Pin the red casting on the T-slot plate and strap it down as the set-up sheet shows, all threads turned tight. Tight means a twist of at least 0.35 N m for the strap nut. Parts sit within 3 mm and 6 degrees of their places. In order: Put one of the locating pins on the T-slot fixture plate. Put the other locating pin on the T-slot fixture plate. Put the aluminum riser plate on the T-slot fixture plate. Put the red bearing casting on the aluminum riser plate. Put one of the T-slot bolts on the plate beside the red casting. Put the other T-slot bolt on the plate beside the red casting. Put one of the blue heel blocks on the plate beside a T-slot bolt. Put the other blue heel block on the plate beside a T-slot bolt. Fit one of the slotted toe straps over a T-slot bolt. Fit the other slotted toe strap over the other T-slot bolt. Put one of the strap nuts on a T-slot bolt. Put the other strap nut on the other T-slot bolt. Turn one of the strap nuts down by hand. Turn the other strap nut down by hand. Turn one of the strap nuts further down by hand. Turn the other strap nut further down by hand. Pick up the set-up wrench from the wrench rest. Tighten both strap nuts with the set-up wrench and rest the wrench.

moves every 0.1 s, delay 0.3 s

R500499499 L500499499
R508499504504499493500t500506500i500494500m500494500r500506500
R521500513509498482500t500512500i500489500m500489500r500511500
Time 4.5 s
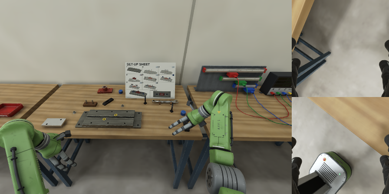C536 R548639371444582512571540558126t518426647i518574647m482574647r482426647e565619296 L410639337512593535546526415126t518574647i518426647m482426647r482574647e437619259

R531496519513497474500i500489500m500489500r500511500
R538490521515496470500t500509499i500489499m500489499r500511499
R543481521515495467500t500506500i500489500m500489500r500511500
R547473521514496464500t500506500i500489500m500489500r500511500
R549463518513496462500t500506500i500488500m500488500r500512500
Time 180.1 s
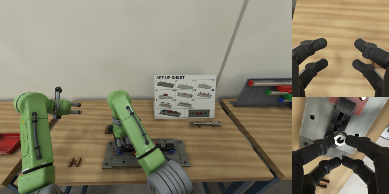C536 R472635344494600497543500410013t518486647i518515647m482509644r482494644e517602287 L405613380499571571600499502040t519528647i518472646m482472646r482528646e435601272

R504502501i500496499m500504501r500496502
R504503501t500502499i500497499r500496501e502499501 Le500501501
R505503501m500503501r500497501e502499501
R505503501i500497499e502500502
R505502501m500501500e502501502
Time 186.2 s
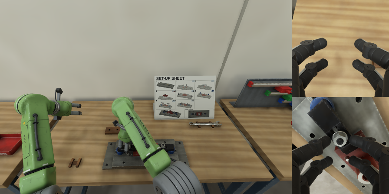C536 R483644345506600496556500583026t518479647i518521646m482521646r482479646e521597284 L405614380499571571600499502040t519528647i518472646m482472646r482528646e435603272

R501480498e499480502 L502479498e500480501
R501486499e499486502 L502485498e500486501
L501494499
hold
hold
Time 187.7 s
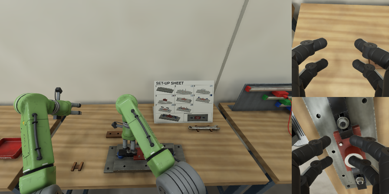C536 R487640345504600496508504600026t518479647i518521646m482521646r482479646e524597283 L405613380499571571600499502040t519528647i518472646m482472646r482528646e435603273

R515492500499451503500e508497499 L506501497498500500500t500496500i500504500m500504500r500497500e500499501
R516494499499451503500e508498499 L521507490490501501500t500495500i500505500m500505500r500496500e506503506
R515495499500451504500e508500499 L536513483483503503500t500495500r500496500
R516496500500450504500 L545515479479504503500t500496500i500504500m500504500r500496500
R516497499500450503500 L550518477477504503500t500499500i500501500m500501500r500499500
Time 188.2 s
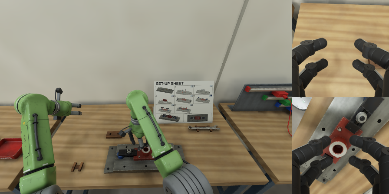C535 R495635345500600496419503559026t518479647i518521646m482521646r482479646e528597282 L409615378500575566600500501034t519525647i518475646m482475646r482526646e436604273

R516499498500451503500 L551520476477504503500t500494498i500508498m500508498r500492498
R514498499501451503500 L551519476479504502500t500499500i500501500m500501500r500498500
R514499500501451503500 L551519476480505501500t500495498i500507498m500507498r500493498
R515500499501451503500 L550520476481505501500t500502501i500498501m500498501r500501501
R515502499501451503500e504499499 L550520476482505501500e517509511
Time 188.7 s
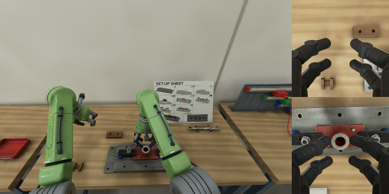C536 R502635345498600496402497480026t518479647i518521646m482521646r482479646e532598281 L431625367498593537600504494023t519520646i518480646m482480646r482521646e445601276

R515504499502451503500e507504498 L551520476484505500500e518505507
R514506499502450504500e507507498 L550520476486505500500e517497501
R515507499502450503500e507509499 L550519475488505500500e517495497
R514511498502451503500e506512499 L547520476491505500500e515500496
R514513499503451503500e503506500 L539519480494504499500e512504496
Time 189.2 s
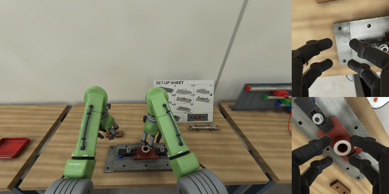C536 R510635346496600495457494410026t518479647i518521646m482521646r482479646e536598279 L458635354498600506599503484025t519521646i518480646m482480646r482520646e455600277

R514515499503452503500e504501498 L525519487496502499500e507509498
R513516499503456502500 L512517493498501499500
R508518499502468502500 L504510497
R505517499501480501500
R502510499501491500500
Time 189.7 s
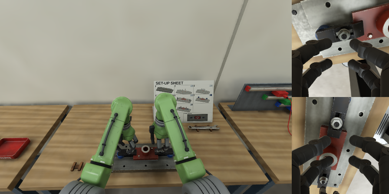C535 R518643346495600495551499414026t518479647i518521646m482521646r482479646e539603277 L477647344498600493597501477025t519521647i518480646m482479646r482521646e460603275

hold
R500499498
R500499498500500500500
hold
hold
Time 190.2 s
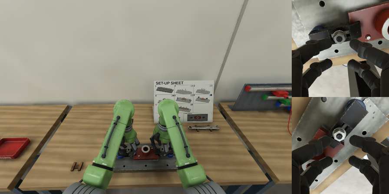C536 R519648346495600495566500425026t518479647i518521646m482521646r482479646e540608277 L478648344498600493597500477025t519521647i518480646m482479646r482521646e460604275

R499499500 L499500499
hold
L499499499
hold
hold
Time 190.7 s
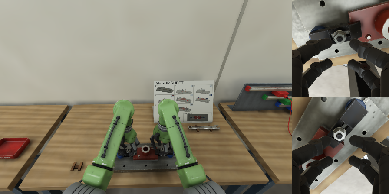C536 R519648346495600495566500425026t518479647i518521646m482521646r482479646e540608277 L478648344498600493597500477025t519521647i518480646m482479646r482521646e460604275

R500502498500495500500 L501502498500487500500
R501505498500491500500 L502506498500477500500
R501508498 L502509498500483500500
R500509498501498500500 L501509498500493500500
R500509498 L500509498
R500507499t500503500i500498500m500498500r500502500 L500508499t500497500i500502500m500502500r500498500
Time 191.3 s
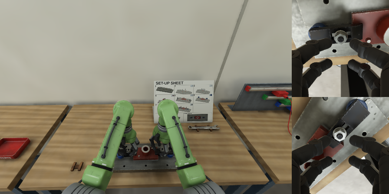C535 R519649346495600495571500430026t518479647i518521646m482521646r482479646e540609277 L478650344500600493600500497025t519521647i518480646m482479646r482521646e460604274

R500504499t500506500i500492500m500495500r500504500 Lt500495500i500504500m500505500r500496500
Ri500494500
Rt500506500m500495500r500504500 Lt500495500i500504500m500505500r500496500
Rt500501500i500495500m500495500r500504500 Lt499500500i500505500m500505500r500496500
R500500499i500501500r500504500 Li500499500r500496500
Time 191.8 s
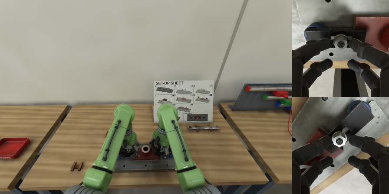C536 R519653346495600495572500430019t518483647i518518646m482518646r482481646e540612276 L478654343500600493600500500020t519518647i518482646m482482647r482518646e460605274

Rt500504498i500496499m500497499r500503499 Lt500496499i500504499m500503499r500497499
Rt500509497i500492497m500493497r500507497 Lt500491497i500508497m500507497r500493497
R500500499500504500500 L499500499500504500500
R498500501500523500500 L496500499500525500500i500509497
R496500504499544500500t500507498i500490496m500497499r500503499 L493500499500547500500
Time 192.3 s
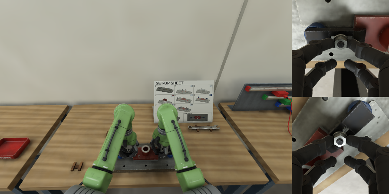C535 R519653346495600495572500430015t518485647i518516647m482513646r482486646e540612276 L478653343500600493600500500016t518516647i518484647m482488646r482513646e460605274

R496500506499553500500t500508497i500489496m500497499r500503499 L492501502500557500500i500510497m500502499r500498500
R498500507500555500500t500509496i500487495m500496498r500504498 L492501504500559500500t500493498i500511496m500503499r500497499
R500500507501556500500t501510496i500486495m500495498r500505498e500499500 L494500505500560500500t500492497i500512496m500505498r500496499e500507504
R501500507501556500500t501511496i500485494m500494497r500506498e500501500 L495501506499560500500t500490497i500512496m500506498r500495498e500503503
R503500506500556500500t501512495i500484493m500493497r500507497 L497501507500560500500t500489496i500514495m500507497r500493497e501504503
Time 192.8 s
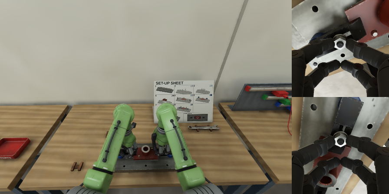C535 R518653348493600498516499401013t518486647i518515646m482507644r482492643e540609276 L475653345496600495577500436012t518514646i518486646m482493644r482508644e460610275

R505500506500556501500t500513495i500483494m500492497r500508497 L499501508500560500500i500516494m500508497r500492497e501505503
R506500505500555500500t500514494i500482493m500491496r500509496 L501501508500559501500t500488495i500518493m500509496r500490496e501508504
R507500504500555500500t500515494i500481492m500490495r500510495 L503501508500559501500t500487494i500519492m500510495r500489495e501508504
R508501502500556500500t500516493i500480491m500489494r500511494 L505501506500560500500t500486494i500521491m500512494r500488494
R508501500500556500500i500478491m500487494r500512494 L506501505500560500500t500485494m500513494r500487494
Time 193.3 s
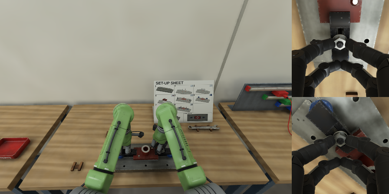C535 R519653352495600505422500437011t518487647i518514646m482505643r482494643e540607276 L474653349494600502476500403011t518513646i518486646m482495643r482507644e460613276

R508500498500555500500 L508501504500560500500
R508500497500555499500e500498500 L509501502500560501500m500512494r500488494e501506504
R507501495500556499500e499500500 L509501500500559501500t500487494i500520492m500511495r500489495e501502502
R507501493500556500500e499501500 L509501498500559500500t500489495i500518493m500509496r500491496e501500501
R506501492500556500500i500480491m500489494r500511495 L508501496500560500500t500490496i500516494m500507497r500493497
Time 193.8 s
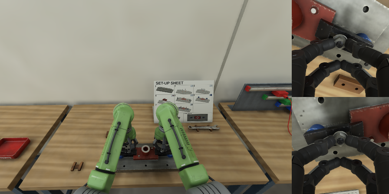C535 R524653353503600506410500544011t518487647i518514646m482505643r482494643e541603275 L478653353500600507401500489011t518512646i518486646m482495644r482506644e460617278

R504501491500555500500t500515493i500481491e500502501 L508502494500560500500t500491496i500514494m500506497r500494497e500499499
R502501491500555500500i500481492m500490495r500510496 L507502492500559500500i500513495m500505498r500495498
R500501491499556500500t500515494e499517504 L505502491500560500500t500492496m500504498r500496498e499494497
R499500490499556500500r500511495e498523506 L503501490500560500500e499490495
R497501491499555499500e499513503 L501501490500559500500t500490496i500514494m500506497r500494497e499491496
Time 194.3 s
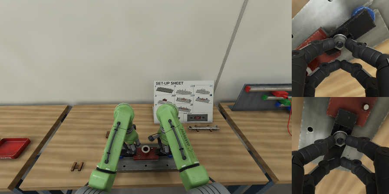C535 R527654350506600502482499598011t518487647i518514646m482505643r482494643e541604274 L482654351506600504437500578011t518513647i518486646m482495644r482507644e461618278

R495501492499555499500i500482492m500491495r500510495e499500502 L499501490500559500500t500487495i500517493m500510496r500490496
R494501493499556500500t500514494i500483493m500492496r500508496e500498501 L497501491500555499500t500485494i500521491m500512494r500488494
R493501495500556500500t500513495i500484494m500493497r500507497e500495500 L497501494500535499500m500512494r500487494
R492501497500552500500t500509496i500488496m500495498r500505498e500496501 L498501498500513500500t500489496i500516494m500509496r500491496
R495501498499533500500t500503499i500496499m500498499r500502499e500499501 Lt500496499i500505498m500503499r500497499e498488496
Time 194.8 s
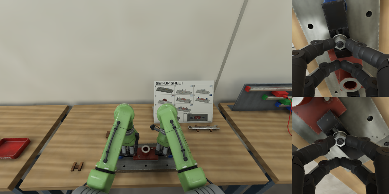C535 R525654346504600495576500565011t518487647i518514646m482505643r482494643e540608276 L482654346506600497541501591011t518513646i518486646m482495644r482507644e460614277

Rt500499500i500501500m500500499r500499500 L500501499t500501500i500499500m500499500r500501500
Rm500501500r500499500 Lt500501500i500498500m500499500r500502500e498488495
R500501499500500500500t500499500i500502500m500502500r500498500 Lt500502500i500498500m500498500r500502500
Rt500498500i500502500m500502500r500498500 Lt500502500i500498500m500498500r500502500
R500500499t501494500i500506500m500507501r500494501 Lt500506500i500494500m500492501r500507501
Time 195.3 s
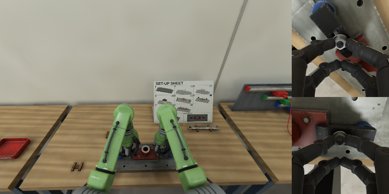C535 R523654345501600493600500510014t518485647i518515646m482506643r482492644e540607276 L482654345505600496560500580015t518515647i518484646m482494644r482508644e460615277

Rt501493499i500508500m500510502r500491502 Lt500507499i500494500m500489501r500509501
Rt501493499i500506500m500511502r500491502 Lt500507499i500496500m500489502r500509502
Rt500498500i500501501m500508502r500493502 Lt500502499i500499500m500492501r500507501e498487496
R500498499500495500500t500501500m500505501r500495501 L501499499500496500500t500499500m500495501r500504501
R503498499500475500500i500498500m500503501 L502498502500476500500
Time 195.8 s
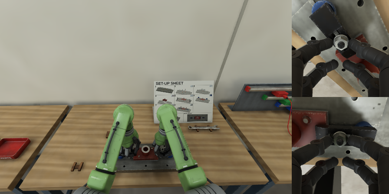C536 R523654344501600493600500510028t519478646i518522646m482515645r482484645e540607275 L482654345505600495559501580028t518522646i518479646m482484645r482516645e460615276

R507497500501454500500 L503497505501454500500
R508497502500444500500 L502497507501443500500
R507499504500442500500 L501498507500441500500r500501500
R505500506500441500500 L499500508500441500500e499486498
R503500508500441500500e499510504 L496500507500442500500e499492499
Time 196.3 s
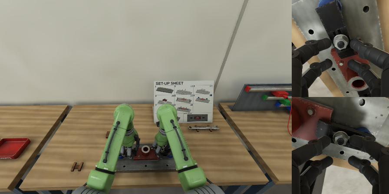C536 R525653345504600494585500553026t518479646i518521646m482520646r482479646e540610276 L483654347507600499517500598027t518521646i518479646m482479646r482520646e460613276

R501499508500441500500 L494499506501442500500
R500499508500441500500e499505503 L493499505501441500500e500501501
R498499507500442500500e500500502 L493499503500442500500e500503502
R496500506500442500500e500498501 L492499501500442500500e500502502
R494500506500441500500e500500501 L491499499500441500500e500500501
